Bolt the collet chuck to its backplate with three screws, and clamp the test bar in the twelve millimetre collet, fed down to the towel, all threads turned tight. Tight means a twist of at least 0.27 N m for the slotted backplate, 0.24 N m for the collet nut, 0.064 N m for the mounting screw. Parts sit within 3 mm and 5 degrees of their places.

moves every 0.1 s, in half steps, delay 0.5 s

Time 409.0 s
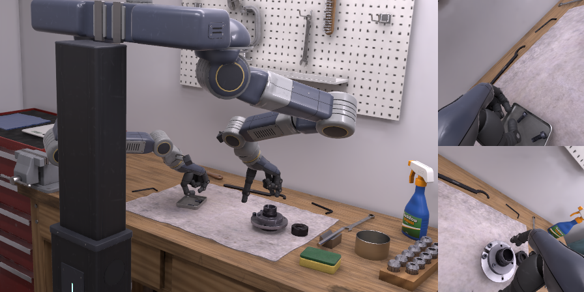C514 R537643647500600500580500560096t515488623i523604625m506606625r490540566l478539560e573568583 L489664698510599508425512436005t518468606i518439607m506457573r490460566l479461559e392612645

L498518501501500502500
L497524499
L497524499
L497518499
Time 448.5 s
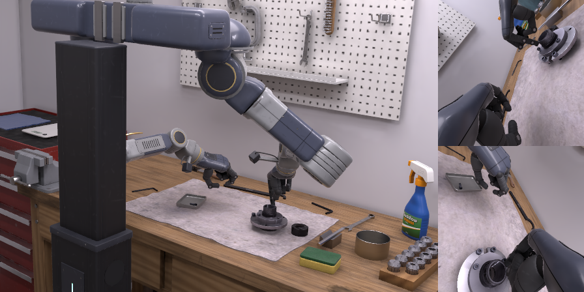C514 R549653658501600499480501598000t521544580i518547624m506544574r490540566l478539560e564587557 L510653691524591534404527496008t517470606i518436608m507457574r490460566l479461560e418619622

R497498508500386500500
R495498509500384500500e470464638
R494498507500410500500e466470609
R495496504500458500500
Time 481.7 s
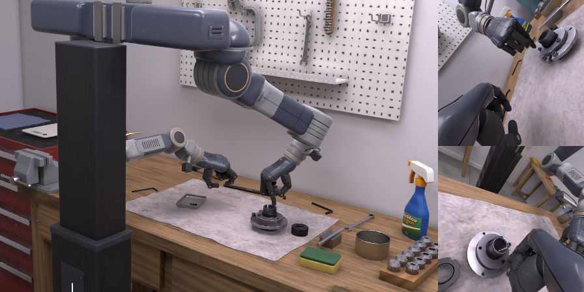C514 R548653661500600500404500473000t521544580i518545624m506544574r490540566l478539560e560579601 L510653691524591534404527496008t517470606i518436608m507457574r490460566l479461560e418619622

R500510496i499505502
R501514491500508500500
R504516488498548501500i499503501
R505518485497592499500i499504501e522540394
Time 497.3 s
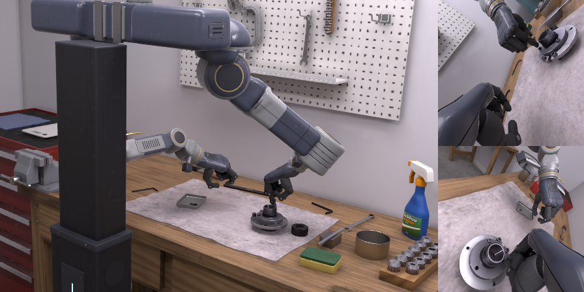C514 R550654659501600500406501533000t521544580i518548625m506544574r490540566l478539560e563587580 L510653692524591534404527496008t517470606i518436608m507457574r490460566l479461560e418619622

hold
hold
R498508501
R498514501
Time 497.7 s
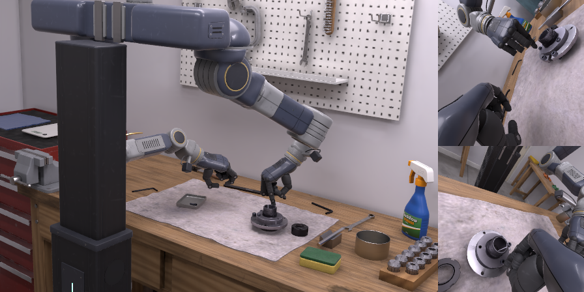C514 R549653661500600500403500474000t521544580i518548625m506544574r490540566l478539560e560579601 L510653692524591534404527496008t517470606i518436608m507457574r490460566l479461560e418619622

R497512499
R499510498
R498514494
R496518491499508498500i499501500
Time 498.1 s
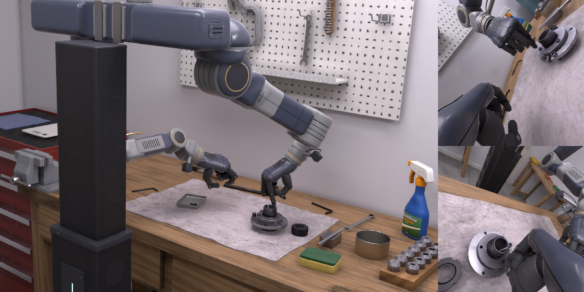C514 R549653661500600500403500474000t521544580i518548625m506544574r490540566l478539560e560579601 L510653691524591534404527496008t517470606i518436608m507457574r490460566l479461560e418619622

R499518487499548498500i499503501
R503518486499592498500e522544390
R507516484499612498500i498507503e514550369
R504516483498616501500e493552371
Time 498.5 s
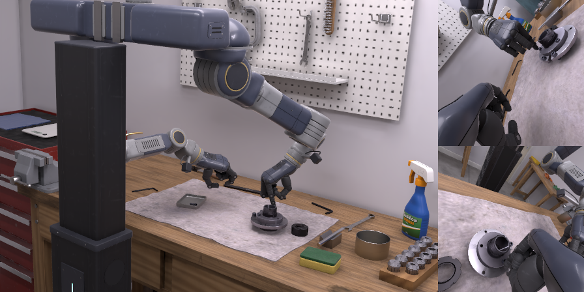C514 R549655661500600500403500474000t521544580i518546624m506544574r490540566l478539560e559580602 L510653691524591534404527496008t517470606i518436608m507457574r490460566l479461560e418618622

R501516487499612503500i498507502e477550384
R498518490500604500500e467544403
R494518491497598499500i499506502
R493518492498592501500
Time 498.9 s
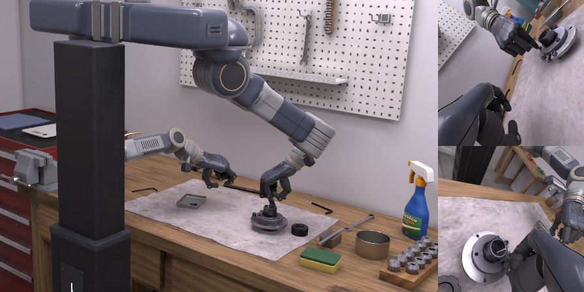C514 R548655661501600500400501509000t521544580i518543623m506544574r490540566l478539560e562585589 L509653692525591534404527496008t517470606i518436608m507457574r490460566l479461560e418618622

R493518492498590501500i499507502
R493518494498590501500
R494518496498590501500i498507502
R492516497498594501500
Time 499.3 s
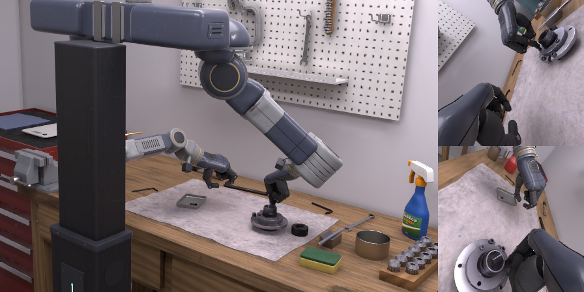C514 R549655659500600500440500580000t521544580i518546624m506544574r490540566l478539560e559594564 L510653691524591534404527496008t517470606i518436608m507457574r490460566l479461560e418619622

R492516497498600501500
R492516497496602502500i498508502e421532549
R494518496496600502500e485508558
R496518500498596501500e524494570
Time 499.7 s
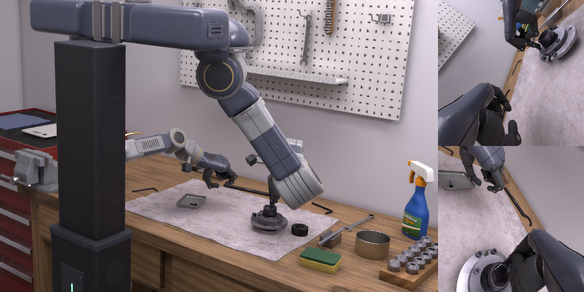C514 R548655659500600500505500600000t521544580i517546624m506544574r490540566l478539560e546605555 L510653691524591534404527496008t517470606i518436608m507457574r490460566l479461560e417619622

R496518500498598501500i498508502e537484586
R496516500498604501500e530476600
R496516500498610501500e516472608
R496516502498614501500e501468610
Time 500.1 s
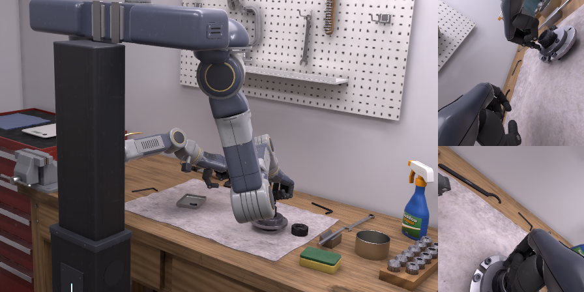C514 R548655658499600500571500571000t521544580i517548625m506544574r490540566l478539560e524616562 L510653691524591534404527496008t517470606i518436608m507457574r490460566l479461560e417619622

R496506500499586503500e495474578
R495490498499538503500
R498486496500478500500i498510503
R501490493502424499500
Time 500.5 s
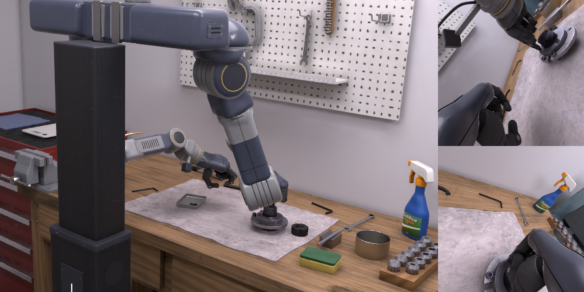C514 R548655659500600501600500504000t521544580i518546624m506544574r490540566l478539560e530613580 L510653691524591534404527496008t517470606i518436608m507457574r490460566l479461560e417619622

R500496489500398500500i500498500e503528402
R499498492500392500500i501494498e492526395
R498498494500396500500i501494498e473524397
R499500498500400500500
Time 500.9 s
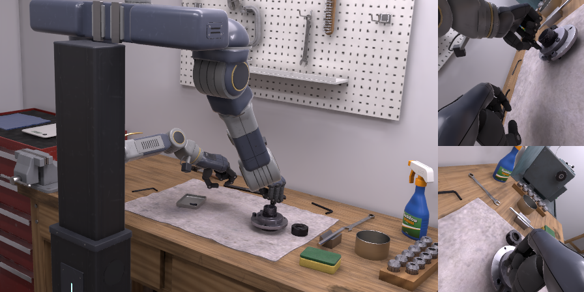C514 R547655659499600500585501447000t521544580i517549625m506544574r490540566l478539560e530608596 L510653692524591534404527496008t517470606i518436608m507457574r490460566l479461560e417619622

R502500499502402499500i500499500e465512424
R502498499502400499500
R504498498502398499500e551478449
R506500498501400502500
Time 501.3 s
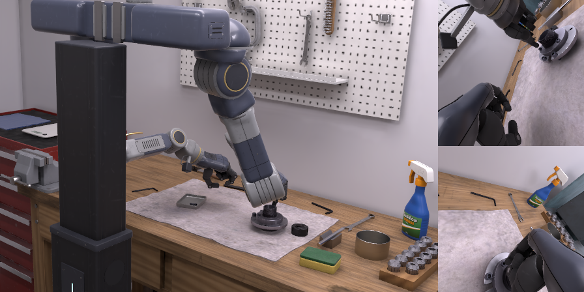C514 R547654658499600500599501513000t521544580i517551625m506544574r490540566l478539560e531613577 L510653691524591534404527496008t517470606i518436608m507457574r490460566l479461560e418619622

R507502495499404503500
R506502498501406502500
R504500500501408502500
R503498501500408500500
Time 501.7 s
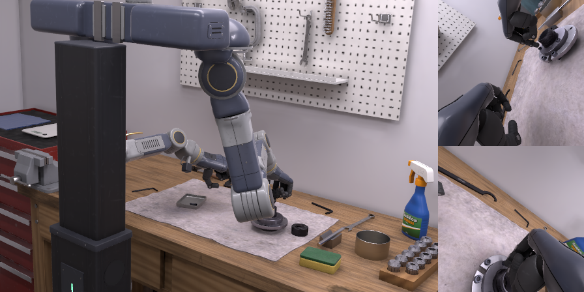C514 R547653658500600499563501578000t521544580i517549625m506544574r490540566l478539560e525616560 L510653692524591534404527496008t517470606i518436608m507457574r490460566l479461560e418619622

R503496503498404501500
R502496506499398503500
R499494509502392504500
R497496510501388502500
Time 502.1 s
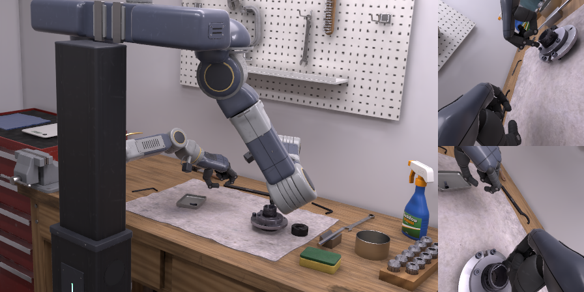C514 R548654658500600499493501600000t521544580i517548625m506544574r490540566l478539560e548603555 L510653692524591534404527496008t517470606i518436608m507457574r490460566l479461560e418619622

R497496510500386500500
R495496509500384500500e481448639
R492496507501414502500e475460603
R494496502500462500500e485482547
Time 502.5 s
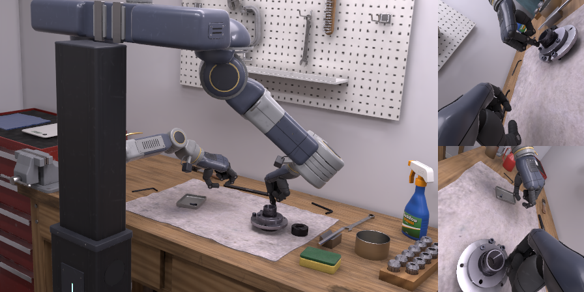C514 R549654658501600498428502569000t521544580i517548625m506544574r490540566l478539560e561592568 L510653691524591534404527496008t517470606i518436608m507457574r490460566l479461560e418619622

R498498496
hold
hold
hold
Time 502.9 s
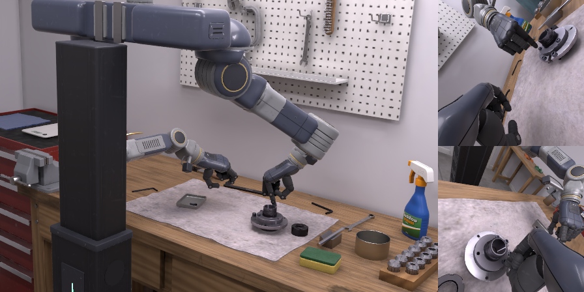C514 R549654660501600500401501490000t521544580i517548625m506544574r490540566l478539560e561582595 L510653692524591534404527496008t517470606i518436608m507457574r490460566l479461560e418619622

R498508501
R499514498
R498512496
R498510496
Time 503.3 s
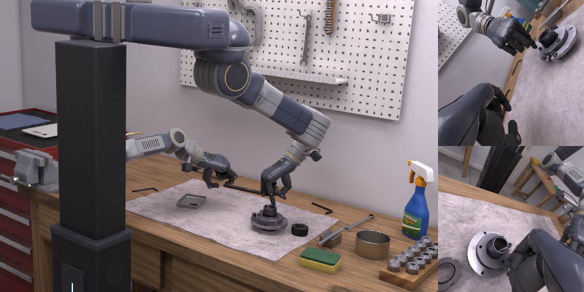C514 R549653661500600500404500473000t521544580i517548625m506544574r490540566l478539560e560580601 L510653692524591534404527496008t517470606i518436608m507457574r490460566l479461560e418618621

R498514494
R497518493500508500500
R500518489500550500500
R503518486500594500500i499505502e524544389
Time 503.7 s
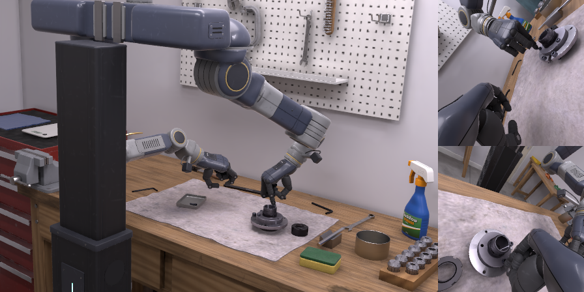C514 R549655661500600500404500473000t521544580i517548625m506544574r490540566l478539560e559580602 L510653692524591534404527496008t517470606i518436608m507457574r490460566l479461560e418619622

R504518483500612500500i499506502e513550367
R502518484500614500500e493552371
R499518487498610501500e477550384
R498518490498606501500i499505502e467544403
